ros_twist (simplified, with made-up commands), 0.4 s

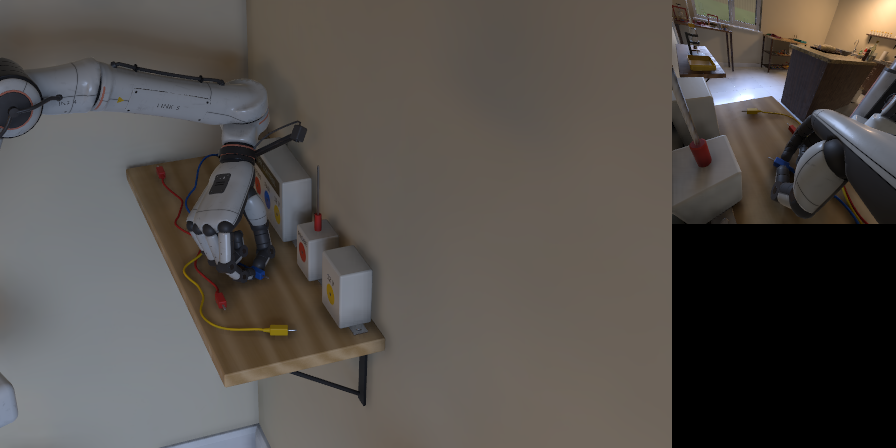R 559 -266 -2, 8 -37 -93, -95 -30 4, 0, tips 25 49 154, 26 79 157, 9 62 96, -14 57 86, -29 56 78. Base. Camera -364 -1525 1050, 56 64 -52, 76 -65 1

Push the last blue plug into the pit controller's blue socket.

twist: {linear: {x: -0.001, y: 0.001, z: 0.012}, angular: {x: 0.00, y: 0.00, z: 0.00}}
gripper: {position: 0.000}
thumb: {thumb_x: 0.002, thumb_y: 0.022, thumb_z: -0.010}
index: {index_x: 0.005, index_y: -0.022, index_z: -0.011}
middle: {middle_x: 0.000, middle_y: 0.003, middle_z: -0.012}
ring: {ring_x: -0.002, ring_y: 0.004, ring_z: -0.009}
little: {little_x: -0.002, little_y: 0.004, little_z: -0.008}
cmd_vel: {linear: {x: 0.000, y: 0.000}, angular: {z: 0.000}}
